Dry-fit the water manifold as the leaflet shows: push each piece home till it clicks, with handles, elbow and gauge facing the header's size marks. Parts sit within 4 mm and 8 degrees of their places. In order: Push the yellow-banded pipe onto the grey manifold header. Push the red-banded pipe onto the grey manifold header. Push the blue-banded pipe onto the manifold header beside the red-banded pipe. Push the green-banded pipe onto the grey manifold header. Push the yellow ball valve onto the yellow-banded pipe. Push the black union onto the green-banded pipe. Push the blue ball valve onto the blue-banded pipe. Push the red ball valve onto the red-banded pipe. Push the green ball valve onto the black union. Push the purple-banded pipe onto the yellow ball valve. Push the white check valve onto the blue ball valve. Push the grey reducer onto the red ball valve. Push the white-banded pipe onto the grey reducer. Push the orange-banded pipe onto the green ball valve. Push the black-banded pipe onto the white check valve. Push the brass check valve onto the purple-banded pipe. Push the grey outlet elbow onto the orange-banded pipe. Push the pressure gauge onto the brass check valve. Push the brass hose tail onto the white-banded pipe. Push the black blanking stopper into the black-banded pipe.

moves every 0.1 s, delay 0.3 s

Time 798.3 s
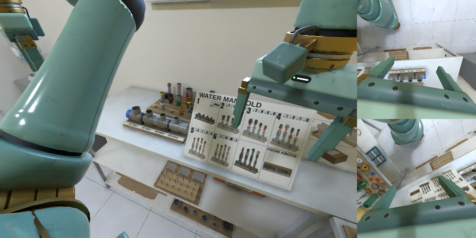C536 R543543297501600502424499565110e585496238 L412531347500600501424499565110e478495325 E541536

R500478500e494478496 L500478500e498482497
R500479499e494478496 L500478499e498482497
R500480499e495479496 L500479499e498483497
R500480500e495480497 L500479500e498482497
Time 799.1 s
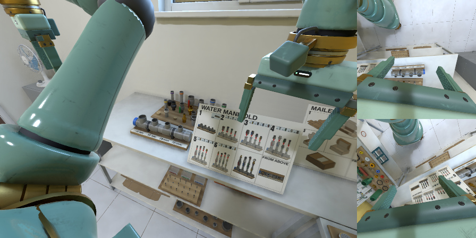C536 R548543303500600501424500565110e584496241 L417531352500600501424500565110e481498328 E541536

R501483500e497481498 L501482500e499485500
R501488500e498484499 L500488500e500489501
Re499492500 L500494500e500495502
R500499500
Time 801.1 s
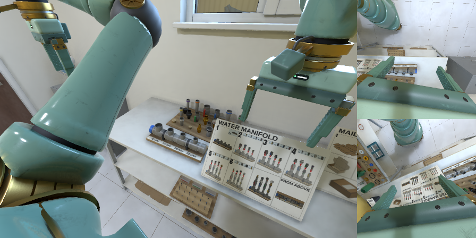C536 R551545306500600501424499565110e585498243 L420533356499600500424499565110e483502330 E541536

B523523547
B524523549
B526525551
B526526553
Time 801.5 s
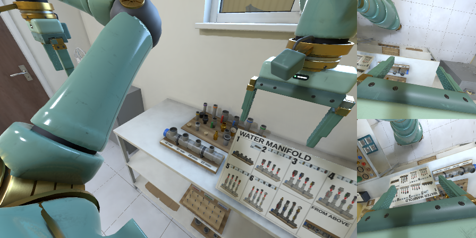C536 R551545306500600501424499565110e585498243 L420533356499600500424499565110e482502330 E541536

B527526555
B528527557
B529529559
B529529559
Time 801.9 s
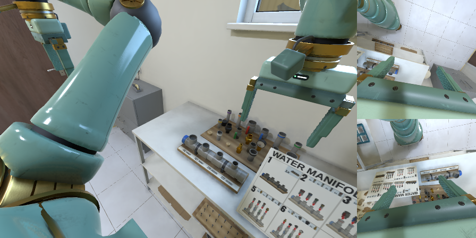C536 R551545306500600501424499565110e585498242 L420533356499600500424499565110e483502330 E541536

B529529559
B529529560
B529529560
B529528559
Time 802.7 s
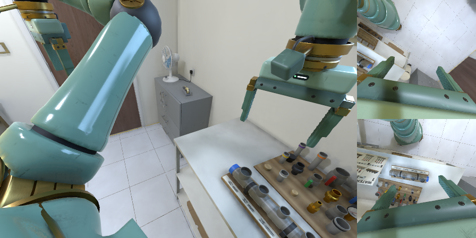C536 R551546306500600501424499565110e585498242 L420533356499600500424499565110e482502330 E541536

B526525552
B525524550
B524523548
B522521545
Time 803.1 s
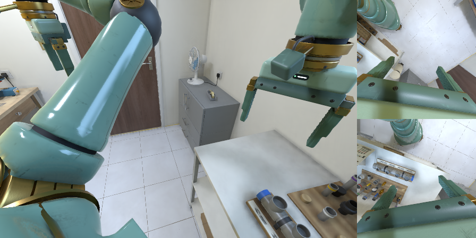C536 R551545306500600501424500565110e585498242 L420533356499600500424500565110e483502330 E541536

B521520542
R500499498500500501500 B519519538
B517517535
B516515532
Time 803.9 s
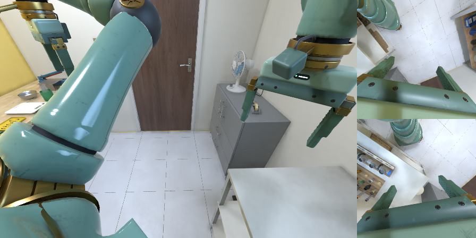C536 R551545306499600501424499565110e585498242 L420533356499600500424500565110e483502330 E541536

B506505511
B504504507
hold
hold
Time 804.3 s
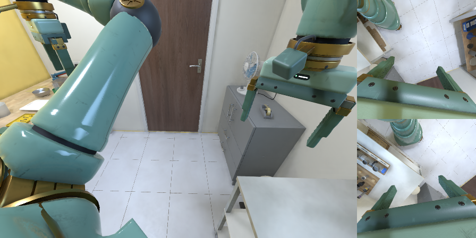C536 R551545306499600501424499565110e585498242 L420533356499600500424500565110e483502330 E541536

hold
hold
hold
hold
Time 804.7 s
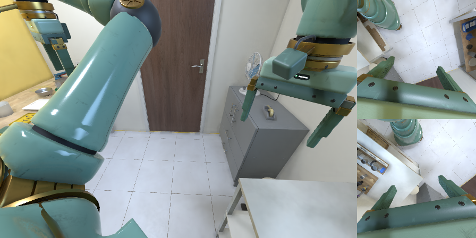C536 R551545306499600501424499565110e585498243 L420533356499600500424499565110e483502330 E541536

E494500
E475501
E447503
E415505
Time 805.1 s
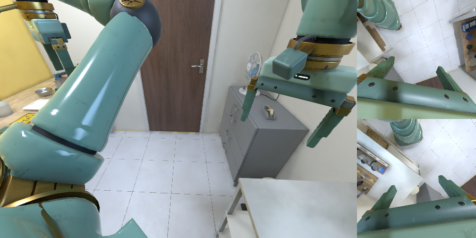C536 R551545307499600501424499565110e585498243 L419533355499600500424499565110e482502330 E540536

E385506
E361507
E345508
E338508
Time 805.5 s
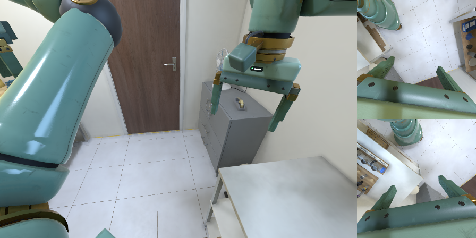C537 R526545318499600501408499540110e577498267 L386533325499600500408499540110e453502320 E523537

E341508
E352508
E372507
E400505
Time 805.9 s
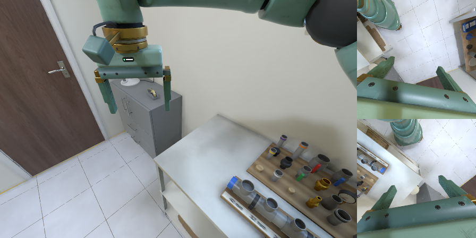C539 R466544313499600500403499474110e538497306 L351532232500600499403499474110e408501270 E485538

E433503
hold
hold
hold
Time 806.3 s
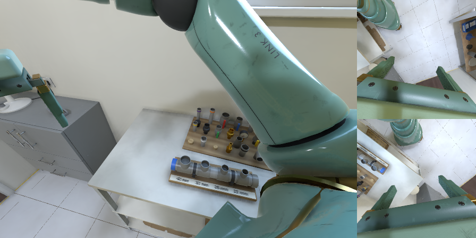C540 R431544287499600500426499432110e499496314 L367531163500600499426499432110e399501222 E457540

hold
hold
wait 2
R506507510501502500460
R513514521501503500460
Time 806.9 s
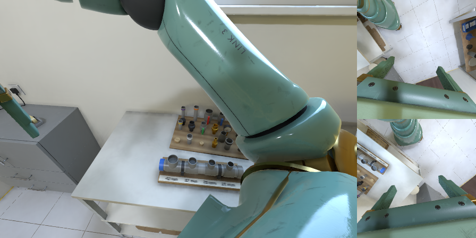C540 R428544284499600499430499429110e494496314 L371531155500600499430499428110e400501217 E454540

R519521531501504501460
R523526538502506501473
R525528540502507501500
R525528540502506501500
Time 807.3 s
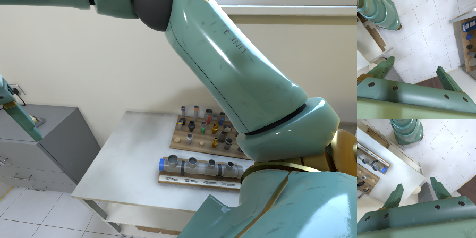C540 R433549291498600501427499431062e499498321 L371532155500600499430500428110e400501217 E454540

R524527540502506501500
R524527540502506500500
R524528541503507500500
R524528540503507500500
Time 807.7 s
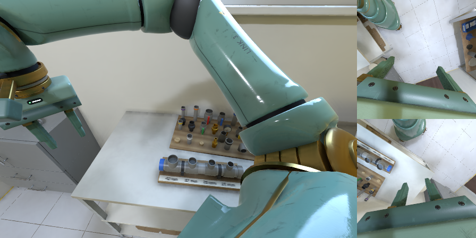C540 R443561309497600504421500439044e511504334 L371531155500600499430500428110e400501217 E454540

R524527540502506501500
R524527540502506501500
R524527540503506501500
R524527540503506500500
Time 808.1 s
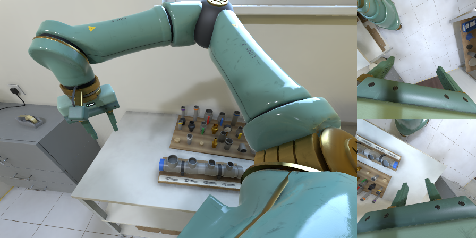C540 R453574326496600507415501447044e524511343 L371531155500600499430500428110e400501217 E454540

R524528540502507500500
R524528540502507501500
R524527540503506501500
R524527541503506501500
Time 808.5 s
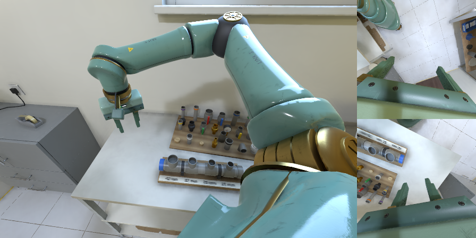C540 R463586344496599511411502455044e535518348 L371531155500600499430500428110e400501217 E454540

R524527540503506501500
R524528540503507501500
R524528539503507501500
R524527540503506501500
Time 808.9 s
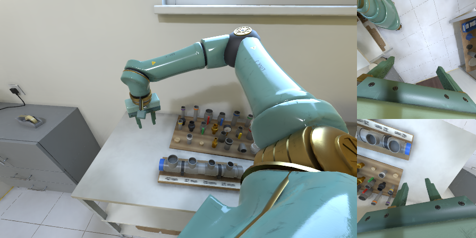C540 R473598361496599515407502464044e545525350 L371531155500600499430500428110e400501217 E454540

R524527540502506501500
R524527541502507501500
R523527540503507501500
R523527540503506501500
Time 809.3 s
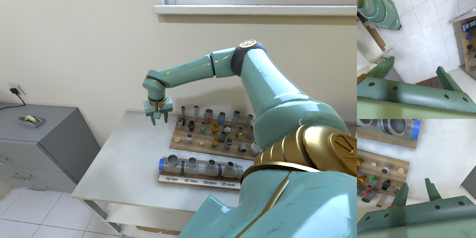C540 R483610378496598518404501473044e551532351 L371531155500600499430500428110e400501217 E454540

R524527540503506501500
R523527540503506501500
R522527540503506501500
R522526539503506501500
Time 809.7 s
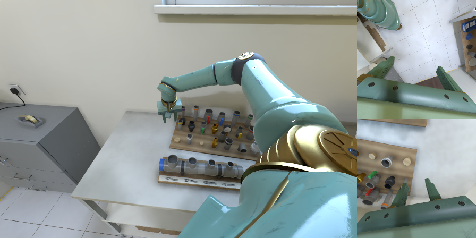C540 R494622396497598521402501482044e553540351 L371531155500600499430500428110e400501217 E454540

R519522534503506501500
R514517526502505501500
R507509514
hold
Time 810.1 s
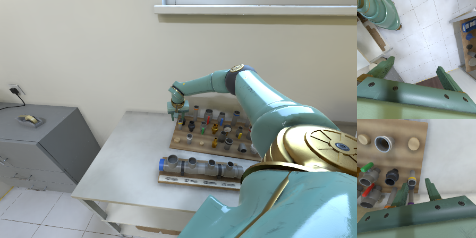C540 R503633412499597525400501491044e549548351 L371531155500600499430499428110e400501217 E454540

R499499500501500501500
hold
R499499500
hold
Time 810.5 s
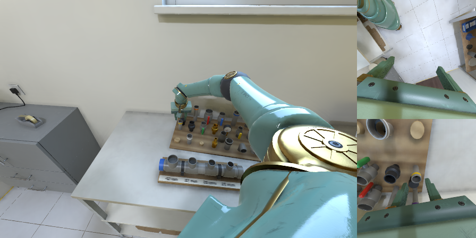C540 R505636416498597526400500493044e547551351 L371531155500600499430499428110e400501217 E454540

hold
R499499500
hold
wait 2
R501513501
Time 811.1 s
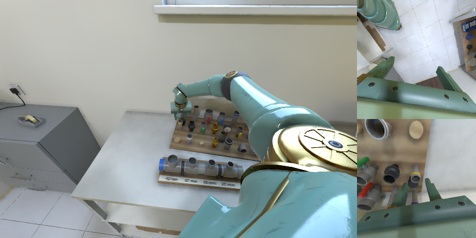C540 R505635416498597526400500493044e547551351 L371531155500600499430499428110e400501217 E454540

R502525502500500499500
R501528501
R500522500
R501512500
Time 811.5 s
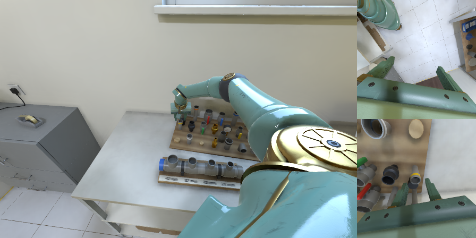C540 R505641416499597526400500493044e544555351 L371531155500600499430499428110e400501217 E454540

R501503500
hold
R500500499500500500460
R500500500500500500460
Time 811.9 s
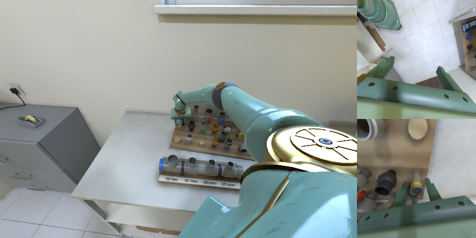C540 R505647417499597526400501493044e541559350 L371531155500600499430499428110e400501217 E454540

R500500500500500500460
R501499500500500500490
R501497499500500500490
R500487500500500500490
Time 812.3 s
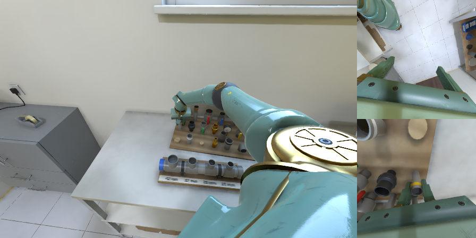C540 R505647417499597526400501493027e541559350 L371531155500600499430499428110e400501217 E454540

R499475498
R497466489500501500500
R494463477500502500500
R491468465500502500500
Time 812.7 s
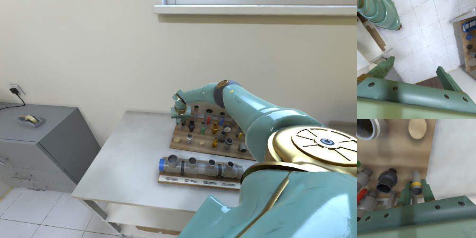C540 R505642416499597526400501493027e544555350 L371531155500600499430499428110e400501217 E454540

R488476457499503500500e519474499
R487480453499503500500e514481499
R486480452499503500500e512483498
R487481452499504500500e506488499
